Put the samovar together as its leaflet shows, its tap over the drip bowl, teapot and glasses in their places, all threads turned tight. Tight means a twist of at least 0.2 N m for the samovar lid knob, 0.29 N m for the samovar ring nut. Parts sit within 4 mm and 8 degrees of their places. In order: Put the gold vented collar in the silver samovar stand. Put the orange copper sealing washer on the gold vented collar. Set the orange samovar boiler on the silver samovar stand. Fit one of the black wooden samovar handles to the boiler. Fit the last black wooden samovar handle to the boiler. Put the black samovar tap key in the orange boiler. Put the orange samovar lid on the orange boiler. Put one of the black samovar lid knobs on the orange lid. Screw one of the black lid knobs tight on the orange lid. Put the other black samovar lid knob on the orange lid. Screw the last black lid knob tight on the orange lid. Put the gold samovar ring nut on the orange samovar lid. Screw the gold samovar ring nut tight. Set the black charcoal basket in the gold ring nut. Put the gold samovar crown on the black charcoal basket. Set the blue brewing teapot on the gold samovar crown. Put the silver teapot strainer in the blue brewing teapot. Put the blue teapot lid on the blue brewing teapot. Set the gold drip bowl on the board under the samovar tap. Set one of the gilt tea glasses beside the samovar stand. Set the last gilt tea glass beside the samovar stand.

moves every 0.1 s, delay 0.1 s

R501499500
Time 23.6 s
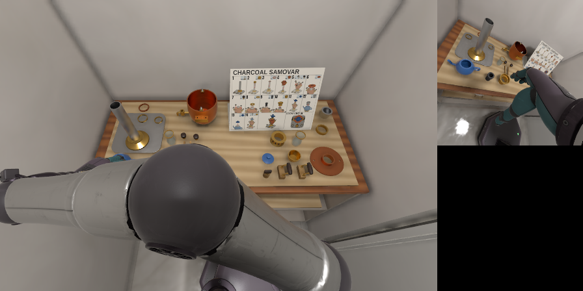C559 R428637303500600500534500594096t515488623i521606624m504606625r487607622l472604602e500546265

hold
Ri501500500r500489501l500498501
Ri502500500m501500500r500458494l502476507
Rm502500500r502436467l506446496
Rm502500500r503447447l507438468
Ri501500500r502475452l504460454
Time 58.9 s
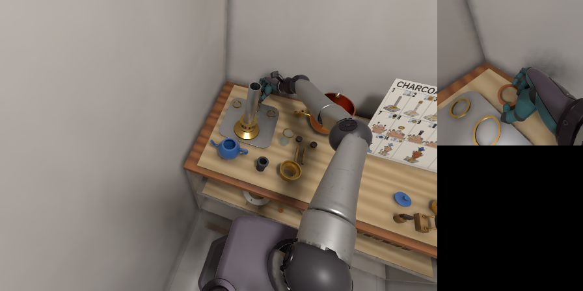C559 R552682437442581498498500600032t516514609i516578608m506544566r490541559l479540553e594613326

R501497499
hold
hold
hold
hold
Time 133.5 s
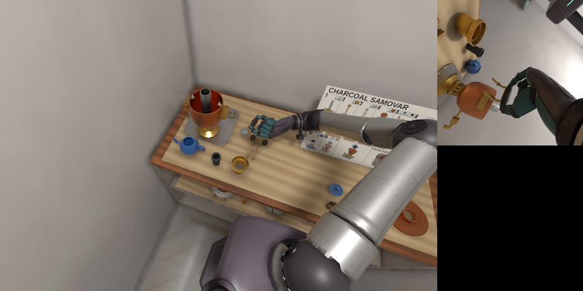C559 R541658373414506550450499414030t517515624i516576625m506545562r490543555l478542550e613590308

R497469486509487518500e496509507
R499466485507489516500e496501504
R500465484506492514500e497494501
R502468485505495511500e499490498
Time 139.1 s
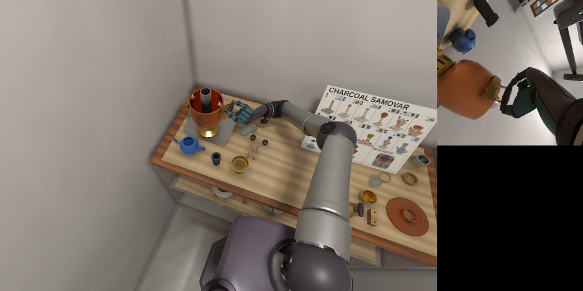C559 R519658391410472533466499406031t516514625i516576625m506545562r490543555l478542550e588619329

Rt500492500i500509500m500499503r500499502l500499501
Ri500509500m500498507r501496503l501498505
Rt500496500i500506500m500499508r500499505l500499504
Rt499500500i499501500m500499507r500499504l501498504
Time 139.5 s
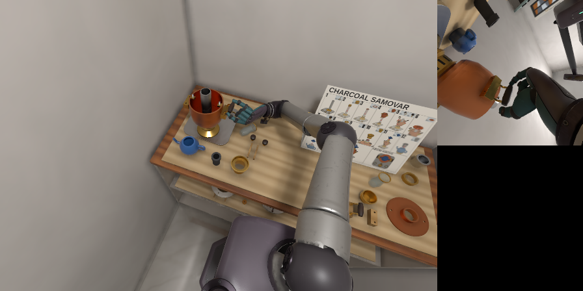C559 R519658391410472533466499406042t516507625i516585625m506544565r490542557l478541552e588619329

R501496498m500500505r500500507l500499504
R501491498m500500504r500499505l501499504
R501484498t500501500r500500504l501500504
R501478499r500500502l501500502
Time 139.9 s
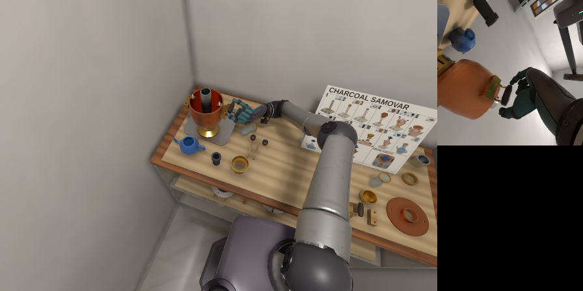C559 R519657391410472533466499406042t515507625i515586625m506543573r490540564l478539558e588618329

R500476499l500500501
R501478499
R500484498
hold
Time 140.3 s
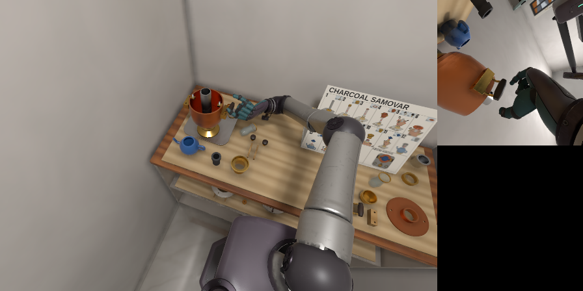C559 R519650391410472533466499406042t515507625i515586625m506544574r490540566l479539560e590613328

hold
R501498499
hold
hold
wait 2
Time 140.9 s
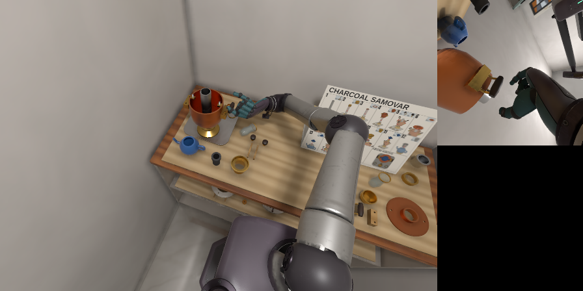C559 R519648391410472533466499406042t515507625i515586625m506544574r490540566l478539560e590611328

Ri501501500m500500501
Rt500496501i502506501m499501512
Rt500488500i505513500m499514534
Rt500483499i506514500m499537547
Rt500485498i506514498m501557538
Ri504508498m501545518
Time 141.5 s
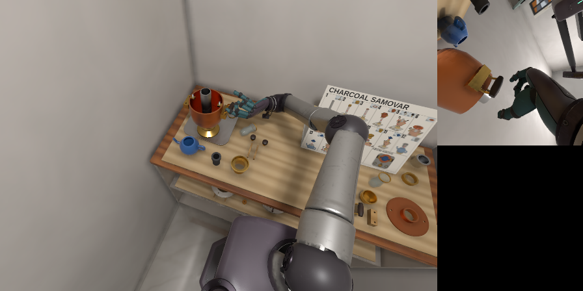C559 R519648391410472533466499406064t515497625i519598626m505555607r490540566l478539560e590611328

Rm501527502
Rm501513500
Ri501503499
R505498496500502499500t500511501i501491500m500487500e510497494
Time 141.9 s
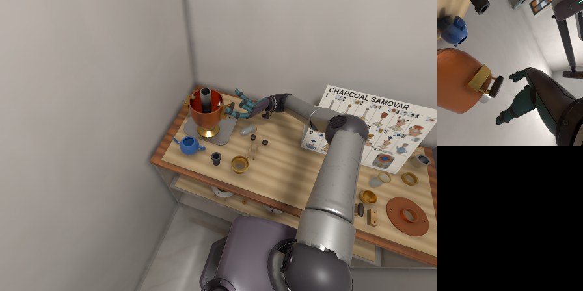C559 R519648391410472533466499406096t515488623i523602626m506602625r490540566l478539560e590611328

R515496492499507498500m500489500
R529493486498514496500t500514501i500490500m500490500
R543492479496522493500t500512500i500491499m500488500
R551491474494529490500t500512500i500490500
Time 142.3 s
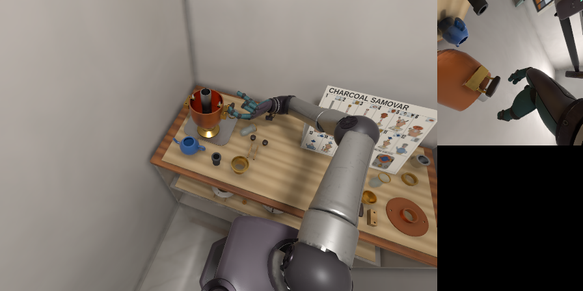C559 R523648389412474539459499409078t515500624i524593626m506594626r490540566l478539560e597607324

R555492471492535488500t500512500i500489500m500489500
R553494470490538488500t500511500i500488500m500488500e544439431
R549495471488539489500t500510500i500489500m500489500
R544496472487539491500t500508500i500495500m500494500
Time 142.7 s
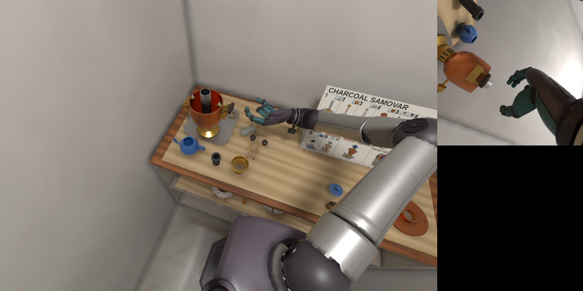C559 R541646383431488571428500430051t515514625i524580626m506580626r490540566l478539560e614587305

R540496474486539492500t500502500i500496500m500497500
R537497474485539494500t500498500i500499500
R535498475484540496500t501504499i500495499m500496499r500500499l500500499
R533499475484540498500t501500500i500499500m500499500r499500500l501500500
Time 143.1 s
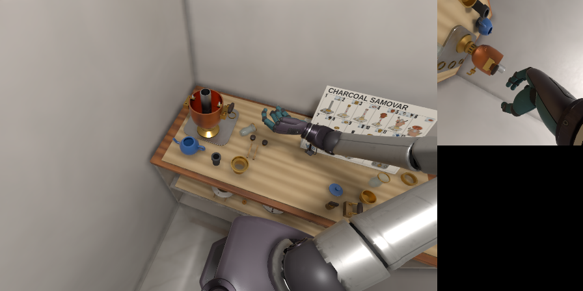C559 R557645376470506595405500470038t515519625i524573626m506573626r490540566l478539560e621571284

R531499476484539499500t501507499i500497499m500497499r500500499l501500499
R529500476483539501500t499500500i500502500m500501500r500500501l500500501
R528500477483539503500t499500500m500501500
R527501477484540505500
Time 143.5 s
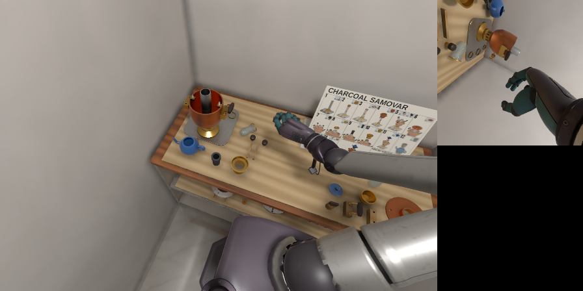C559 R570646369515524596401500515032t516523624i524570625m506570625r490540566l479539559e619560270

R528501478485541506500
R528501478487541508500
R529501478488541509500
R528501479489541511500
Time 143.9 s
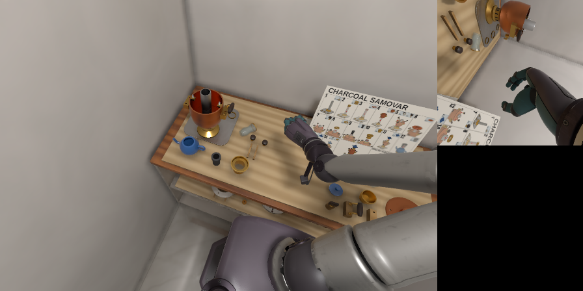C559 R580647361552543574418501557036t515522624i524572625m506572625r490540566l478539560e604546272

R528501479490542512500e456477505
R527501479492542513500e463483503
R527502479494541514500
R527503479495541515500
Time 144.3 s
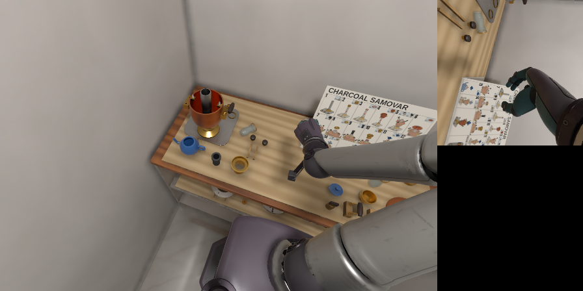C559 R591649352572559537453502588036t515522624i524572625m506572625r490540566l478539560e590538273

R528504479497541515500
R528505478499541515500
R529506477501541515500e499500501
R530508476503541516500e506502500
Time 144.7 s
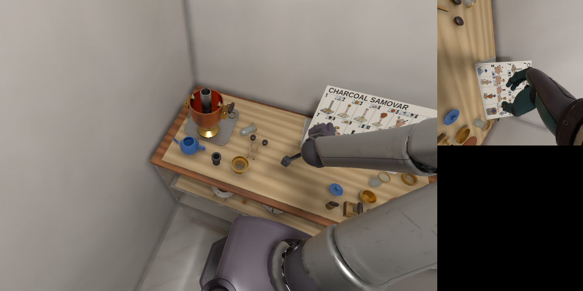C559 R600651343569572500497503600036t515522624i524572625m506572625r490540566l478539560e583535273

R530510475504541516500e510504499
R530511474506541515500
R530513473507540514500
R530514471508540513500
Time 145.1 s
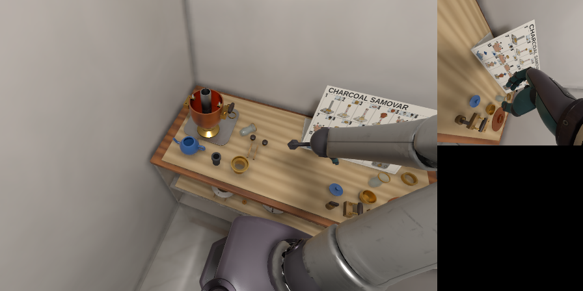C559 R609655334548584475543503590036t515522624i524572625m506572625r490540566l478539560e585536273

R531516470510540512500
R531519469511540510500
R531521469513540509500
R531524467513540507500e525512495
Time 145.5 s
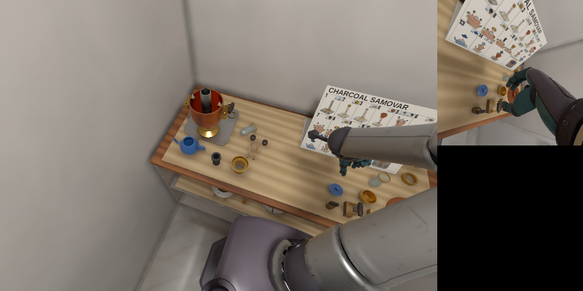C559 R619661325520593468579504562036t515522624i524572625m506572625r490540566l478539560e590538272

R532525466514540506500e527514494
R533529464515540504500
R534533463515540503500
R533537463515538501500
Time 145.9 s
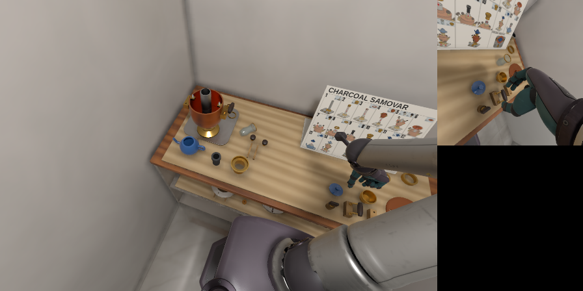C559 R629670314499598479598505520036t515522624i524572625m506572625r490540566l478539560e599542271

R532539465514535499500
R526538470511529498500
R519534477508522498500
R512525485505514498500
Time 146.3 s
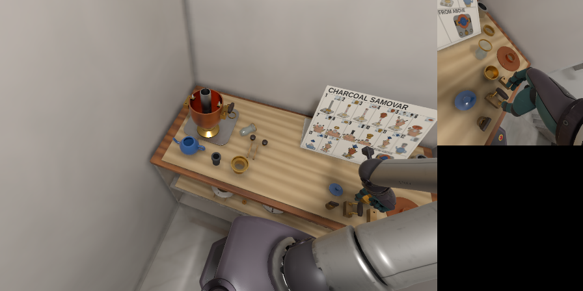C559 R639683304494600497598506479036t515522624i524572625m506572625r490540566l478539560e609550270

R505514492503508499500
hold
hold
hold
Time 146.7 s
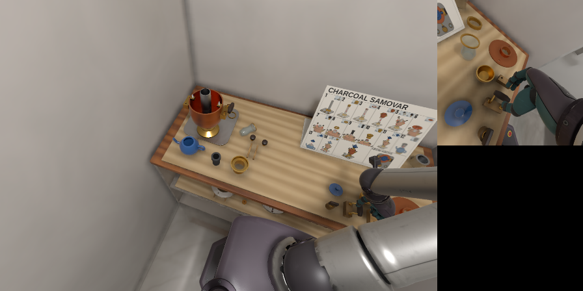C559 R643690300495600503594506467036t515522624i524572625m506572625r490540566l478539560e614555271

hold
hold
hold
hold
hold
R499500500
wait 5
R499503499
R499508499500500499500
R499514499e510514504
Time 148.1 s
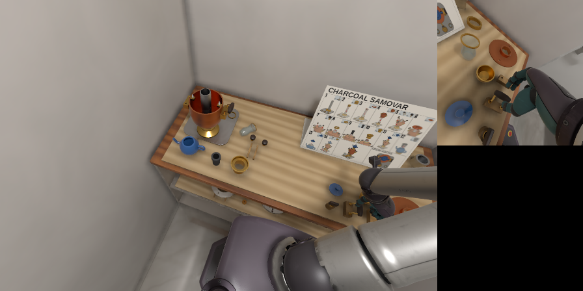C559 R642690301495600503594506467036t515522624i524572625m506572625r490540566l478539560e615556271

R499517499e512517505
R499517499e512516505
R499514499e509513505
R499509499e506508504
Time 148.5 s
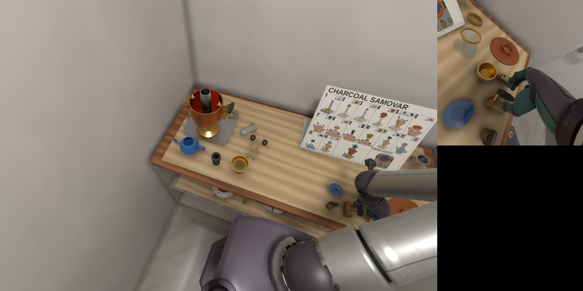C559 R642695301495600502594505467036t515522624i524572625m506572625r490540566l478539560e618560273

R499504499e503505501
hold
hold
hold
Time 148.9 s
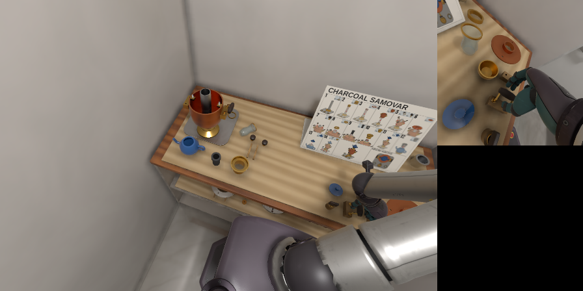C559 R642698301495600503594505467036t515522624i524572625m506572625r490540566l478539560e619563274

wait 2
Rt500505500i500496500m500495500
hold
Ri500496500m500495500
Rt500504500i500496500m500495500
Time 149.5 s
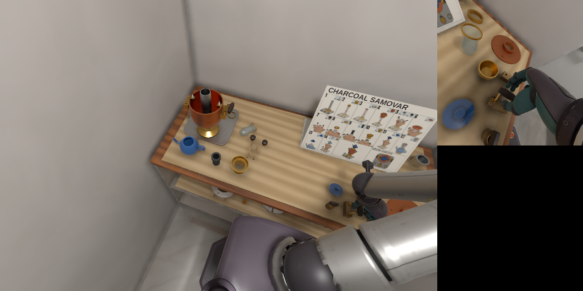C559 R642697301496600503594505467028t515525624i524569625m506568625r490540566l478539560e619563274

Rt500503500i500496500m500495500
Rt500504500i500496500m500495500
Rt500504500i500496500m500495500
Rt500504500i500496500m500495500
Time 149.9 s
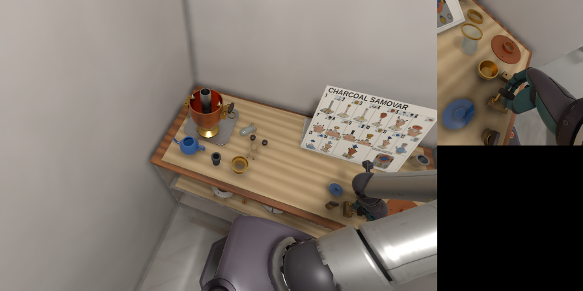C559 R642697301496600503594505467019t515529624i524565625m506563625r490540566l478539560e619563274

Rt500499500i500496500m500500499
Ri500496500m500500499
Rt500506499i500499500m500496499r500500499l501500499
Rt502518495i499495498m499491497r500500497l501501498
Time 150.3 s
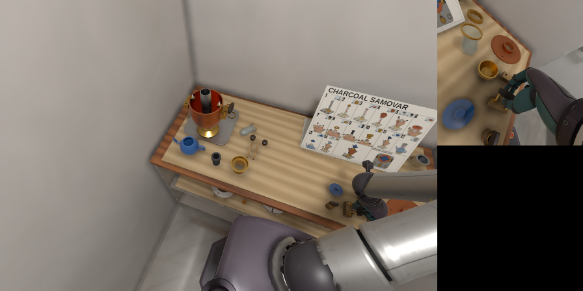C559 R642697301496600503594505467018t515528625i524561625m506562625r490540566l478539560e619563274

Rt503527490i498490496m499486494l501500497
Rt503529488i498487495m499485493r500500497
R500497499t503528489r500500497l501500497
R500493499m499485493r500500497
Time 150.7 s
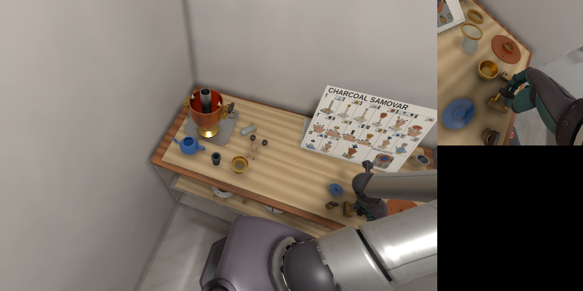C559 R642698301495600503594505467014t515532624i524561625m506561625r490540563l479539557e619563274

R499487499r500500497l501501498
R499482499r500500497l500500498
R499481499
R500482499r500501497l500500498
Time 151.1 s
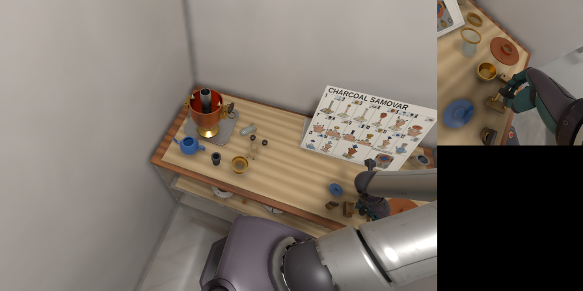C559 R642693300496600503594505467014t515532624i524561625m506561625r490540560l479540554e618560273

R499487500
hold
R499497500r500501498l500501499
hold
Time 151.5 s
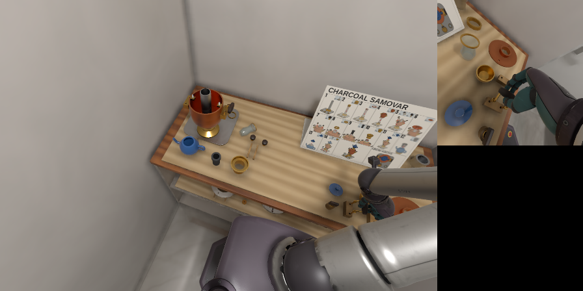C559 R642690301496600503594505467014t515532624i524561625m506560625r490541558l479540553e615556271

hold
Rr499501499l500501499
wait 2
R494491502500497500500
R487481507500493500500
R476469515500486500500
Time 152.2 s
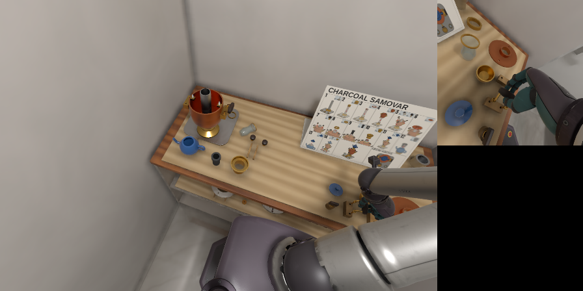C559 R642689301495600502594505467014t515532624i524561625m506560625r490542556l478541551e614555271

R465464521499480500500
R454467531500472500500e467472496
R445475537500465500500e471478500
R440485542500460500500e480487505
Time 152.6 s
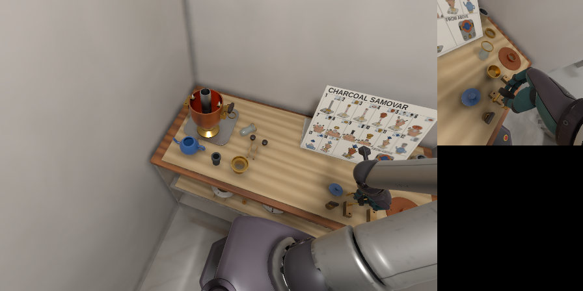C559 R632678307495600501599505487014t515532624i524561625m506560625r490542556l478541551e604546270

R439494543500458500500e488495511
R438500544500458501500t502527489r500501500e495502516
R438503544500460501500e498506520
R440503541501465501500e499507522
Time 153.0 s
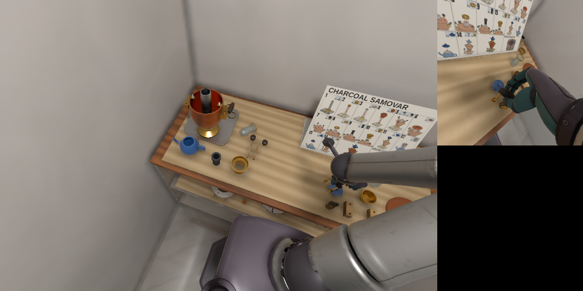C559 R612675322496600498594505534014t515532624i524561625m506560625r490542556l478541551e599543273

R445502537501471500500e498508523
R455500529501479500500
R466498522501486500500
R480498512
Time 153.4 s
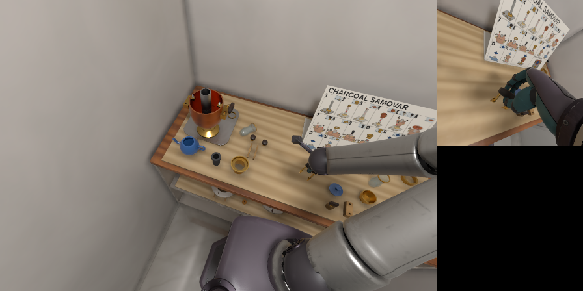C559 R593676334496600497576505565014t515532624i524561625m506561625r490543556l478541551e598545280

hold
R497499501
hold
hold
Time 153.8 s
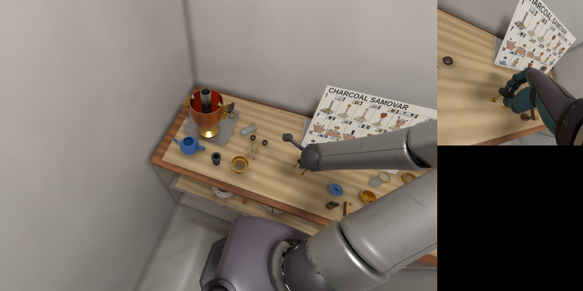C559 R588676338496600497571505570014t515532624i524561625m506561625r490543556l478541551e597546283

hold
Rm499484492 B499505500
B497517500
B494532501
B491543501
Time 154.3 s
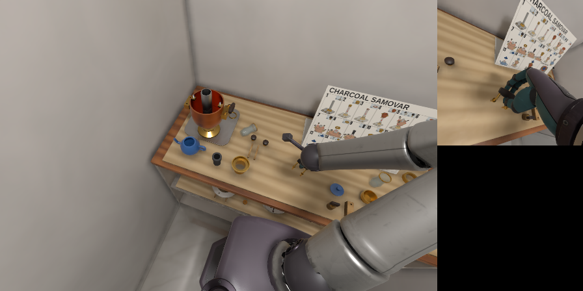C559 R587676338496600497571505570014t515532624i524561625m505560625r490543556l478541551e595546283

B491544501
B493536501
R503500499 B497519501
Rt501526490
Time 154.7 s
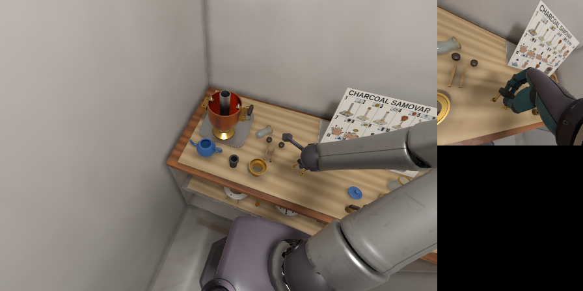C559 R588675338497600497571504570014t515532624i524561625m505560625r490543556l478541551e598545283

R505500498500500501500
hold
hold
hold
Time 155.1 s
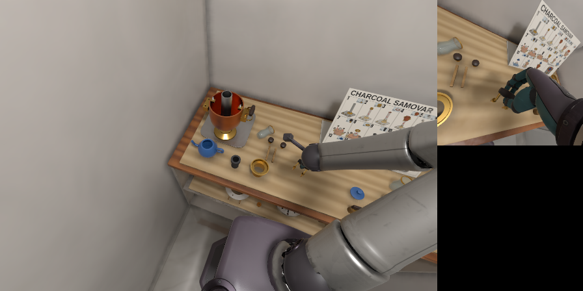C559 R588676338496600497572505570014t514532624i524561625m505560625r490543556l478541551e596546283

hold
hold
R505489497500498500500
R509477496500495500500
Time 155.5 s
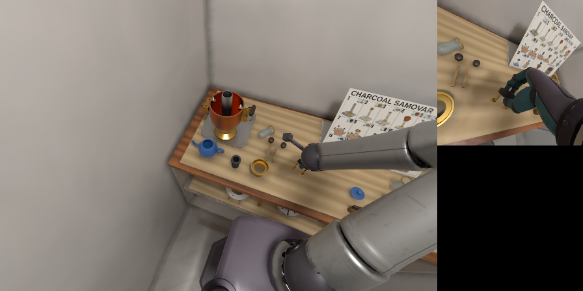C559 R588676338496600497571505570014t514532624i524561625m505560625r490543556l478541551e597546283

R514460494500486500500
R515451493500478500500
R513457494500477500500
R507469497501482500500
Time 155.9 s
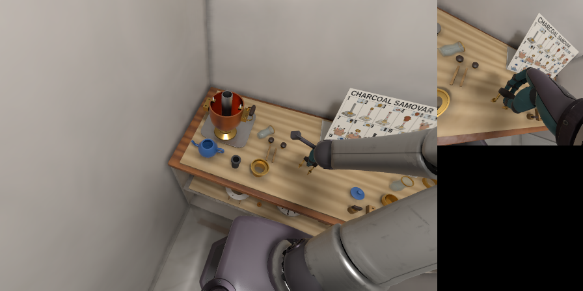C559 R592665336496600496562505578014t514532624i524561625m505560625r490543556l478541551e587536271

R503480499500486500500
R502484500500489500500
R502485501501489500500e470492499
R501485501501490500500e464493503
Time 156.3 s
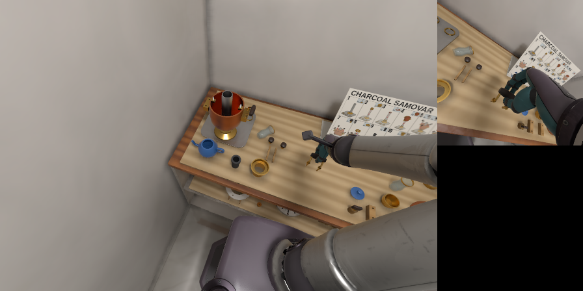C559 R594656336497600495546505589014t514532624i524561625m505560625r490543556l478541551e576530264

R501484499501490500500e465494503
R500484498500490500500e472495499
R499478499500484501500e478495491
R495468501500474501500e483496484
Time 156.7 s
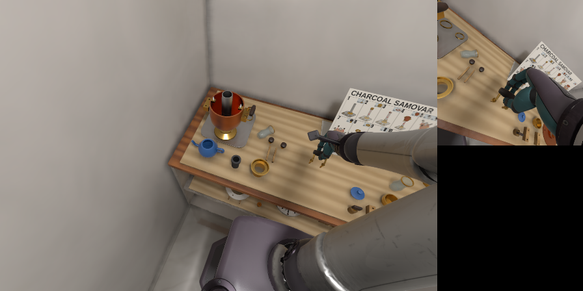C559 R594651336498600496535504594014t514532624i524561625m505560625r490543556l478541551e565528264

R490459503500464500500
R484455505500459500500
R478458508500457500500
R473462511500456500500
